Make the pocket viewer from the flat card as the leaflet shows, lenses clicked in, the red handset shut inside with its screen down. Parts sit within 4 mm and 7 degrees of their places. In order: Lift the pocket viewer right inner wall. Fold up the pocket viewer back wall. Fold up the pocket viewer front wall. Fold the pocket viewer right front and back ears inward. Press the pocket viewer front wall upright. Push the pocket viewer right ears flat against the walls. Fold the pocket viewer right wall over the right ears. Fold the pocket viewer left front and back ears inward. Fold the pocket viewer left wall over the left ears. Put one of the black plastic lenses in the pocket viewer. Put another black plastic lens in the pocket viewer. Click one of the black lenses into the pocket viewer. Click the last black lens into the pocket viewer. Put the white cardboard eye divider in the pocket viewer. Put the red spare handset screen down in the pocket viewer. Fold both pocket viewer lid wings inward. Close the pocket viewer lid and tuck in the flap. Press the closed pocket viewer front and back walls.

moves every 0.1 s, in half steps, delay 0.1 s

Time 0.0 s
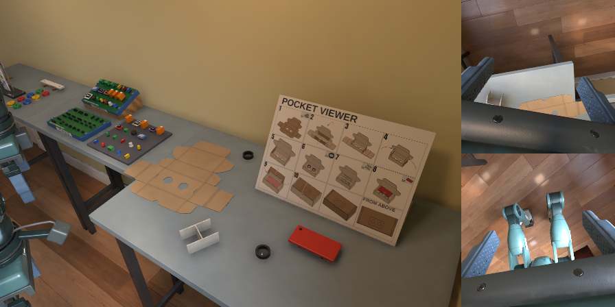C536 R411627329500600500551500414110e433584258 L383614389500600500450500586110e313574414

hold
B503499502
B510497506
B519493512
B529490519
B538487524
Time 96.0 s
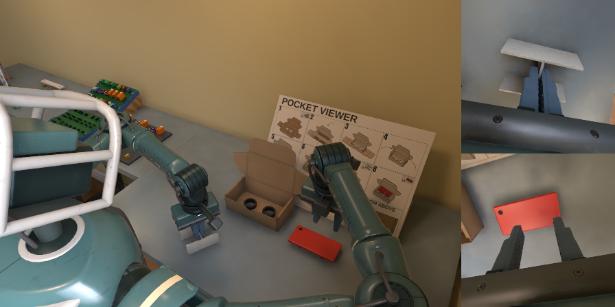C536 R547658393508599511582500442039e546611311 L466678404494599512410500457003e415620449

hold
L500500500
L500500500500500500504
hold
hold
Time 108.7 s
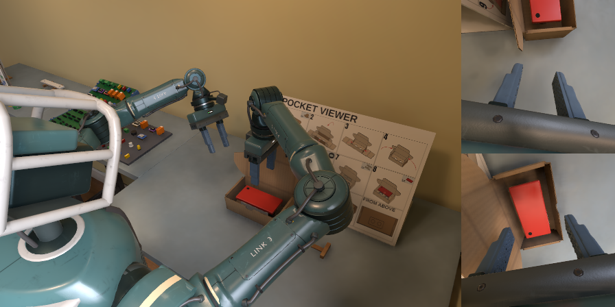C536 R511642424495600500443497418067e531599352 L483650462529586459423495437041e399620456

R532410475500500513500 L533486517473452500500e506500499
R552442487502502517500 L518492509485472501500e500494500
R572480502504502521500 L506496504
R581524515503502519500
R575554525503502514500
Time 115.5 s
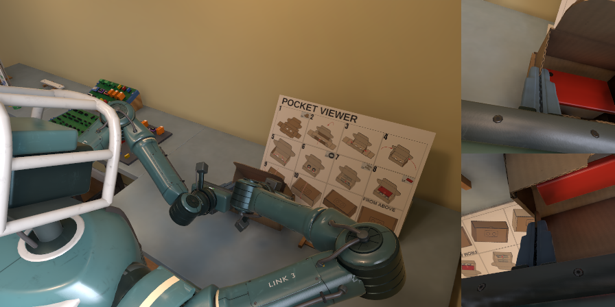C536 R524662419544563564419497559001e543605327 L491665436552535578584498445001e420609444

R501510497502494490500 L497510499508508498500
R502508499498494492500 L497508499506508499500
R503508501496496493500 L497508499504506500500
R503506501497496495500 L497506499503506501500
R503506501496496496500 L499506498501506502500
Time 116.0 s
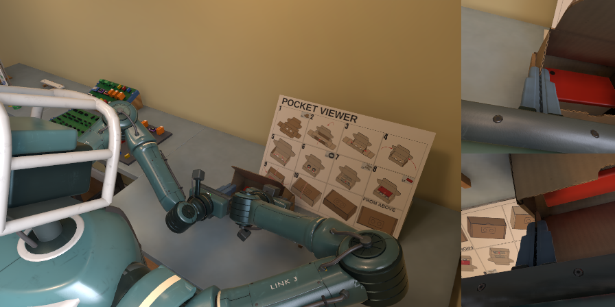C536 R524663418545558567417500556001e544606326 L490666436555529578581501442001e421609444

hold
hold
R502506504496500500540
R502506504496500500540
R504502503497502499535 L500504500498502501500
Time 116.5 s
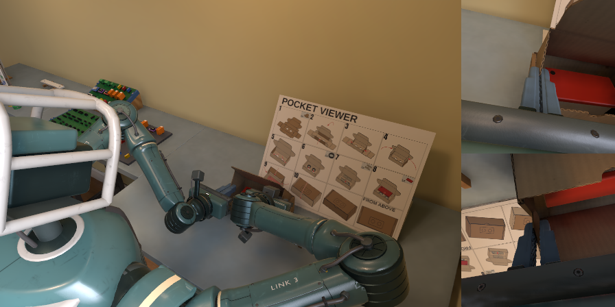C536 R524663419545558568416502554016e544607326 L490666436557529577580502441001e421608444

L498504501
R502500499
hold
R499498498
R494488487
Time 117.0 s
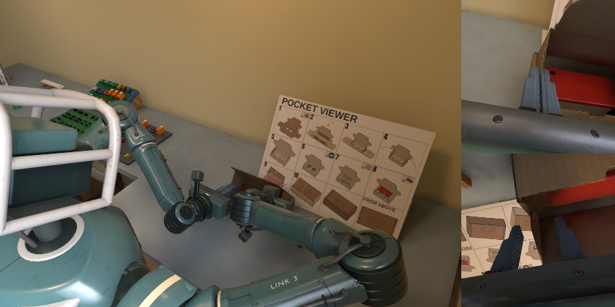C536 R524663418545559567416502555042e544606326 L490666436557528577580502440001e420608444

R489478474497496499500e497482477
R499470462487484496500
R514466457476468492500
R525462461467456488500
R526460471463450485500
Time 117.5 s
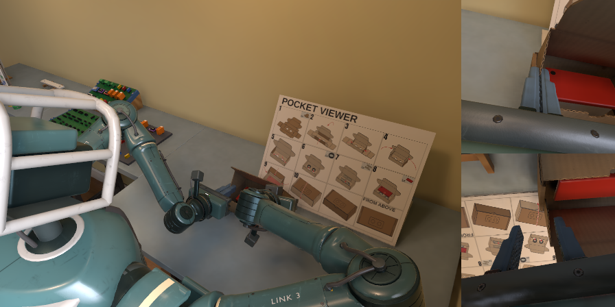C536 R526655409536567566408515535042e543601310 L490666436557529577580502440001e420608444

R521458494461448486500
R514460515460446487500
R509460527459444485500
R507460528459444485500
R502464530459446485500e482462563
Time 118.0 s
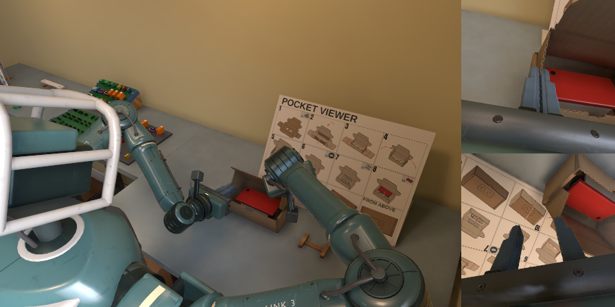C536 R530645411518583553406530485042e541595309 L490666436557529577580502440001e420608444

R493472535461446486500e480464575
R478480540466452486500
R467492546470458488500
R459500548472462489500
R458502546475464490500
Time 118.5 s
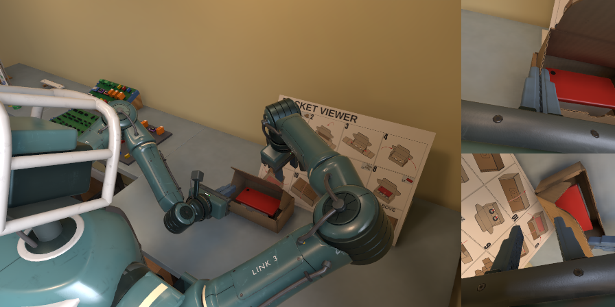C536 R523639423511595528429527434042e533586334 L490666436557529577580502440001e420608444

R463502541478468491500
R469502536482474491500
R481502521490486494500
hold
R502500499500500500500
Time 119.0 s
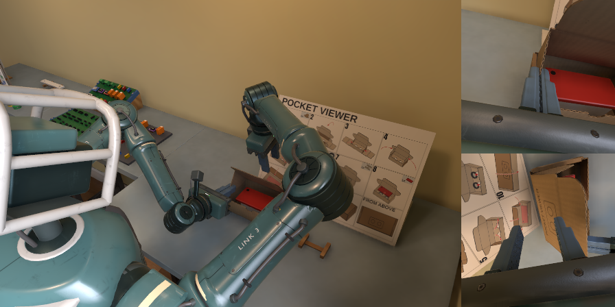C536 R516640430513598517445521419042e527586348 L490666436557529577580502440001e420608444

hold
R499502498
R490510480
R482516464500502500500
R484516468
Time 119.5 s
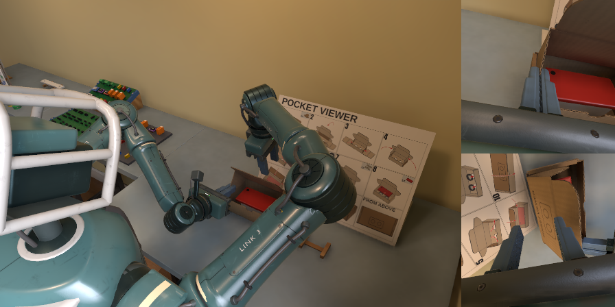C536 R515642426513598517444521420042e529585344 L490666436557529577580502440001e420608444

R487514479
R487518484
R487524482e504498489
R489530483500500500500e504500489
R491534487502500499500
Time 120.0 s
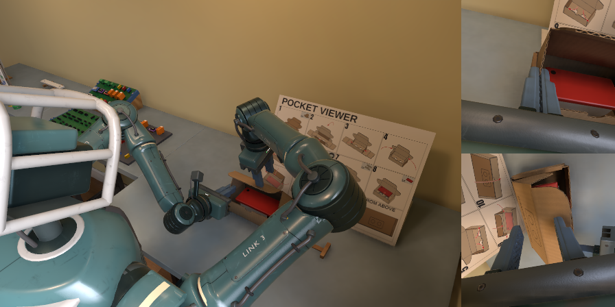C536 R512646422513598517444522420041e530585342 L490666436558529577580502440001e420608444

R496536493504500498500
R499536498
R504532503501500497500
R505526506499498498500
R506520508498498501500
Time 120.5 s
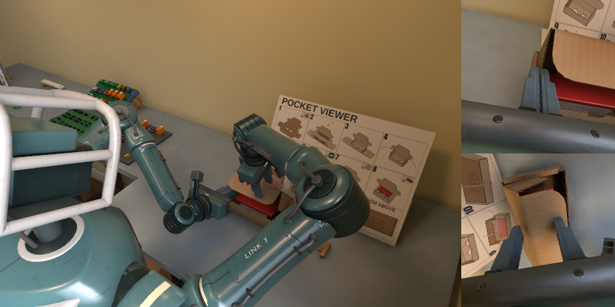C536 R511654421514597520444524420042e531588342 L490666436558529576580502439001e420609444

R507518510497500504500
R507518510492500506500
R508516512487500509500
R507514510485500510500
R506512508487500509500
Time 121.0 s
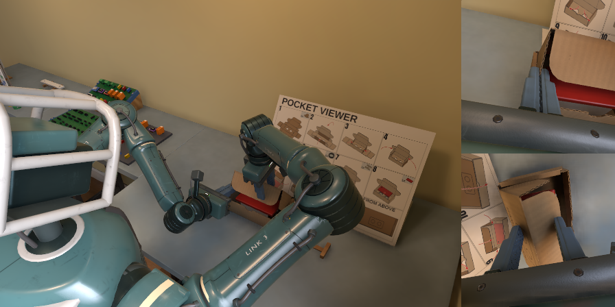C536 R513658424509599512443515419042e531591345 L490666436557529577580502440001e420608444

hold
hold
hold
L500500500500500500512
hold
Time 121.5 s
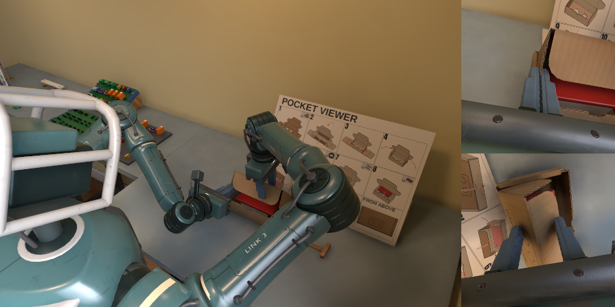C536 R514659424506599508443510418042e531592348 L490666436557529577580502440002e420609444

hold
R501504502
hold
hold
L499500498
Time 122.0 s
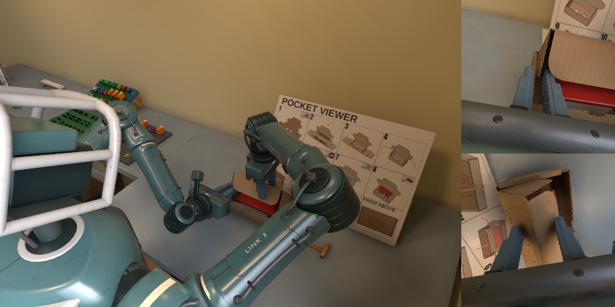C536 R514659424506599508443510418042e531593348 L490666436557529577580502440013e420609444

L490494485e508482489
L477486476e509466482
R500502500 L466474495e485460496
L461464524e454460516
L458458550e429458527
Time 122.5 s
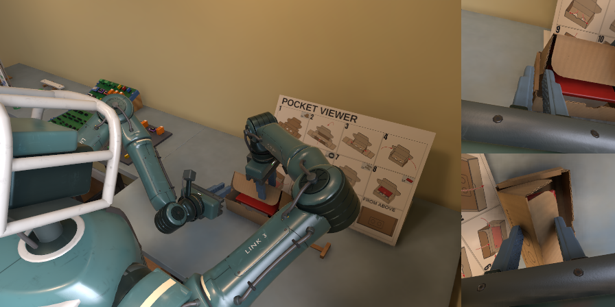C536 R514659424506599508443510418042e531593348 L483661436557529577580502440013e417601443

L461456560e417456526
L465460556e418466523
L472466543e432476516
L484482526e462486508
L496494509
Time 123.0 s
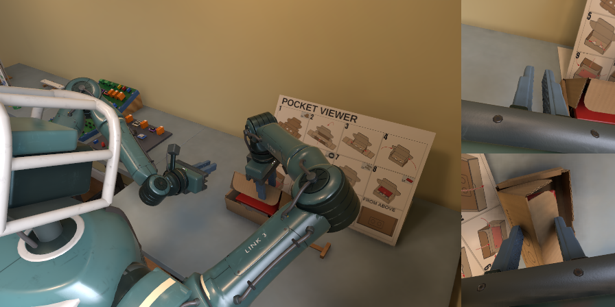C536 R514659424506599508443510418042e531593348 L475652448557529577580502440013e400593448

hold
hold
R499504498505500497500 L500500500500500500540
R498508496510500493500 L500500500500500500540
R497512495514500488500 L500500500500500500540
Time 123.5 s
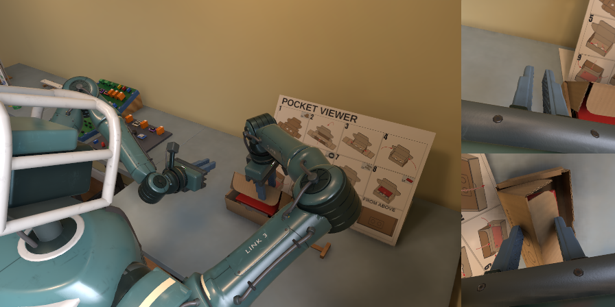C536 R513659424508599511443513419042e531592348 L475652448557529577580502440018e399593448

R497514495518500487500 L500500500500500500538
R497514495521500485500e501484479
R497514495521500485500e497482481
R496514496518500487500
R496512497515500490500
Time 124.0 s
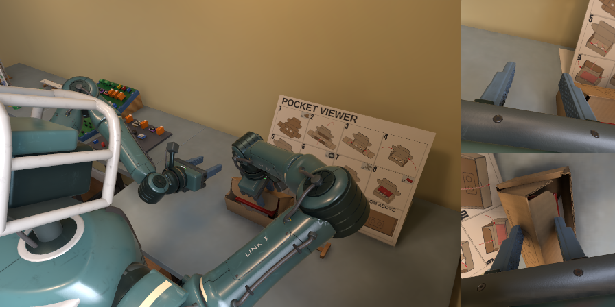C536 R512663423522593529447536424042e532588342 L475652448557529577580502440060e398593448

R497510499512500492500
R499506498508500494500
R499504498
R500502500
hold
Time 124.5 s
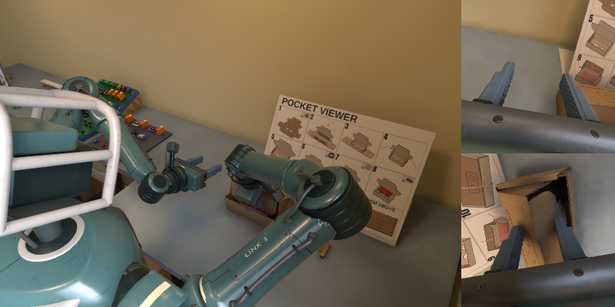C536 R512664422526590535448544426042e532588341 L475652448557529577580502440060e398593448

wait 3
L501502502
hold
L501500502
hold
hold
R500500500488500508500
R499498498475500517500
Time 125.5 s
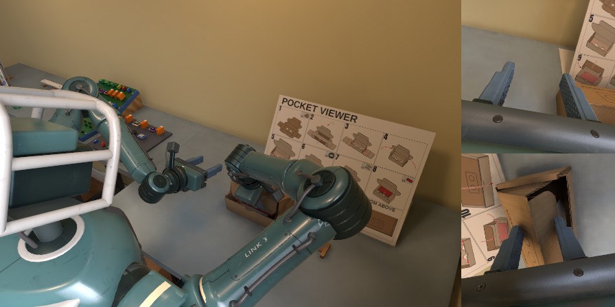C536 R512664422525590535448543426042e532588341 L475652448557529577580502440060e398593448

R501496497464500527500
R498496496457500531500
R498500496455500531500
R496504496461500529500
R496510496471500522500
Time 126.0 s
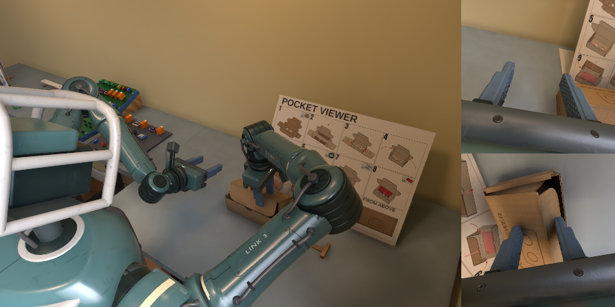C536 R512663422504600504443506418042e531593348 L475652448557529577580502440060e398593448

R495516494480500514500
R497518495490500507500
R498518496
R499516498498500501500
R499512498
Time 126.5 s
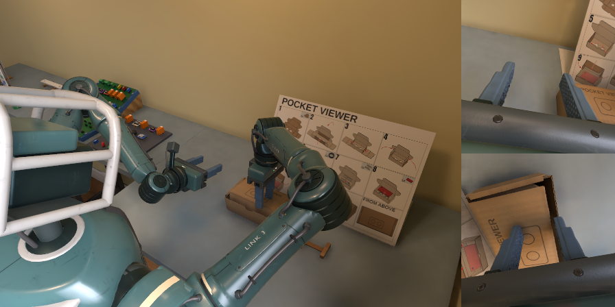C536 R511666421493599489443487419042e530599354 L475652448557529577580502440060e398593448

R499508498
R500502500502500499500
R504486507506500495500
R505468515512500492500
R506458517515500490500e492468488 L500500500
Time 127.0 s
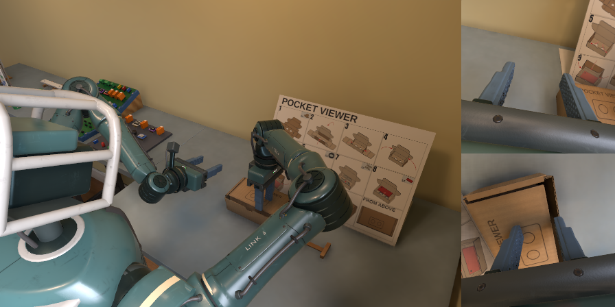C536 R511665421495600492443490419042e530597353 L475652448557529577580502440060e398593448

R505460515514500488500
R503474510
R500492504504500498500
R501500502
hold
